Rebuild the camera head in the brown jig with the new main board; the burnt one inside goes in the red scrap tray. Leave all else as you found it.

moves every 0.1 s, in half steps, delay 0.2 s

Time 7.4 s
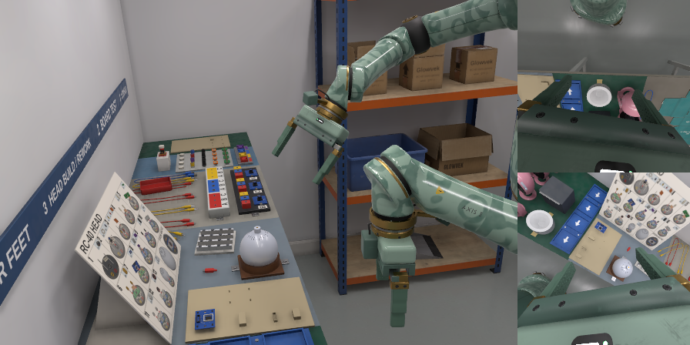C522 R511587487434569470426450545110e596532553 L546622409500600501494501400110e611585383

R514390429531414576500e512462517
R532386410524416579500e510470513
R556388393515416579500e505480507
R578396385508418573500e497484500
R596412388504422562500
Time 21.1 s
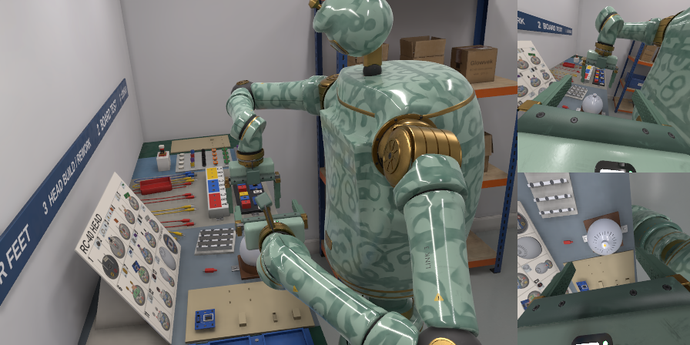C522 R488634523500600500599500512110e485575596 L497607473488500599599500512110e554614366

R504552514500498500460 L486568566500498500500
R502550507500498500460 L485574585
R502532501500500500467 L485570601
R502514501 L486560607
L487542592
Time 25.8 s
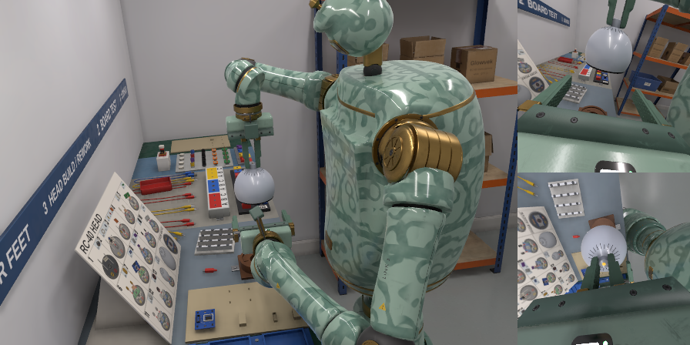C522 R489605524501600501599499513016e486558596 L492629506487500599599500513110e541634392

hold
L499502520500500500476
L496504543
L492502571e469516554
L489502586e462516569
L490500582497498500500e464512566
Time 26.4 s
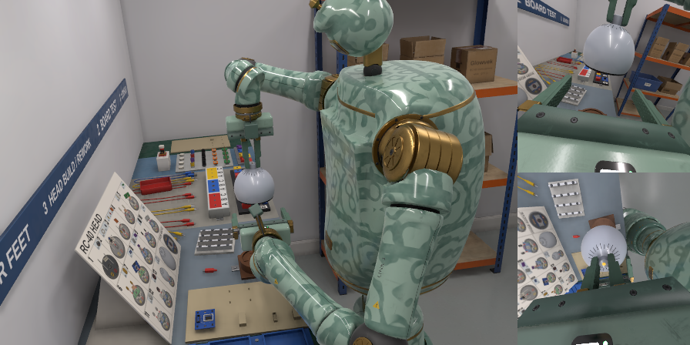C522 R489605524501600501599499513016e486558596 L491630514487499599599500513110e537636398

L492498563e471506551
L497494536e482502529
L499488514500500500500
L499486502
L500486500
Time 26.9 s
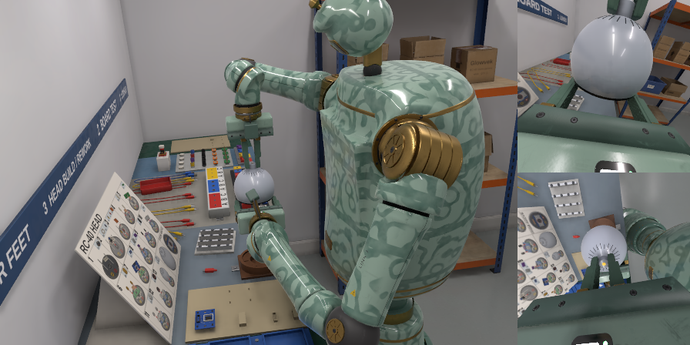C522 R489605524501600501599499513016e486558596 L489628528487500599599500513086e531638410

L500490500
hold
hold
hold
L502494501
L502490501
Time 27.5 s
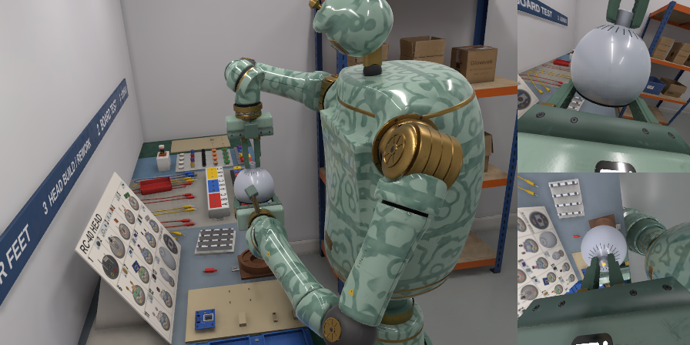C522 R489605524500600501599500513016e486558596 L489627528487500599599500513086e530638410

hold
hold
hold
L500502500
L500508500502500501516
hold
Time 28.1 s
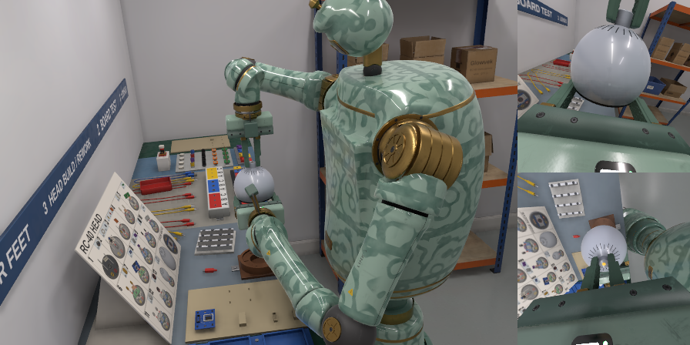C522 R489604524501600501599499513016e486558596 L489626528487500599599500513086e530637410

hold
L501504498
L501502498
L503498500
L502494501
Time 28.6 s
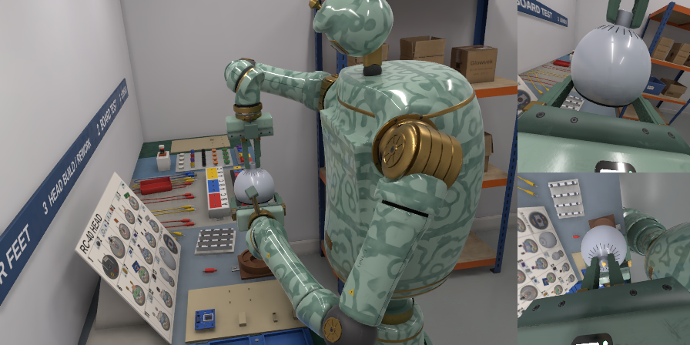C522 R489605524501600501599499513016e486558596 L489627528487500599599500513102e530638410

hold
L500496500
hold
L501498498500500500483
hold
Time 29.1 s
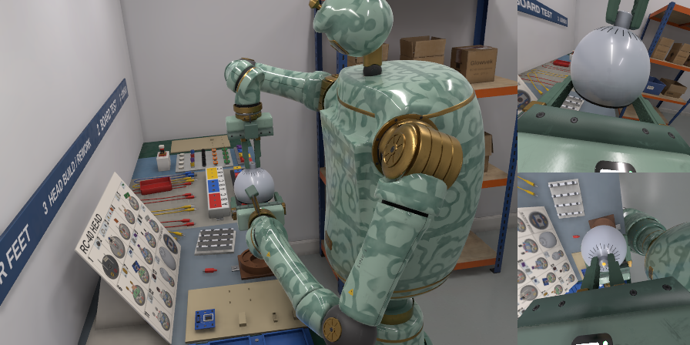C522 R489605524501600501599499513016e486558596 L489626528487500599599500513102e530637410

hold
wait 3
R501494498
R501490498
R500486500
R500484500
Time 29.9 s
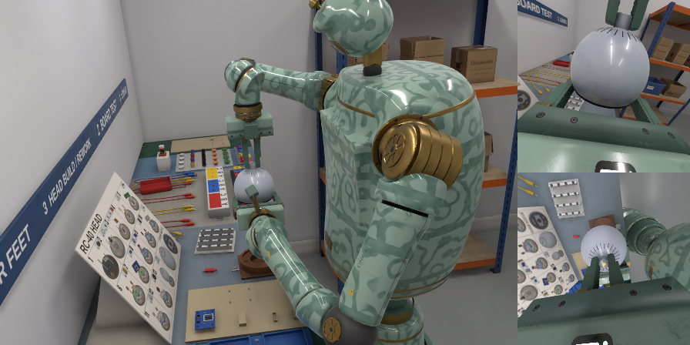C522 R489605524501600501599499513016e486558596 L489626528487500599599500513093e530637410

R500480500
R501478498
R501478498
R501478498
R500476500
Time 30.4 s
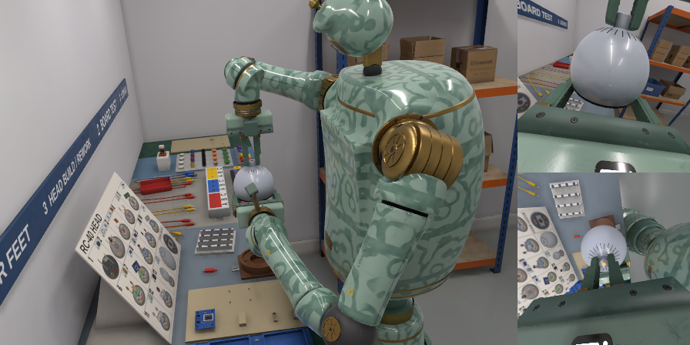C522 R489603524501600502599499513016e486557595 L489624528487498599599500513093e529637410

R502486501
R502490501
R503492500
R501494498
hold
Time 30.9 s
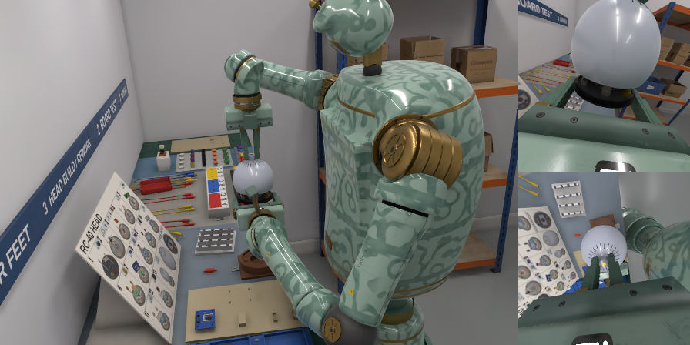C522 R489598524500600501599499513016e486555596 L489627528487500599599500513093e530637410

hold
hold
R502482501
R503460500
R501446498
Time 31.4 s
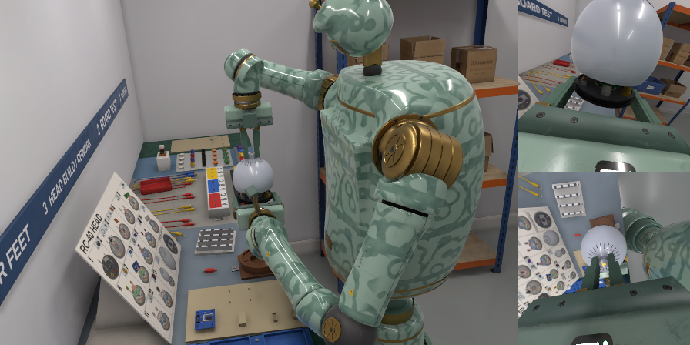C522 R489597524501600501599499513016e486554595 L489627528487500599599500513093e530638410

R500442500
R501430508
R501424521
R502450555
R502490589
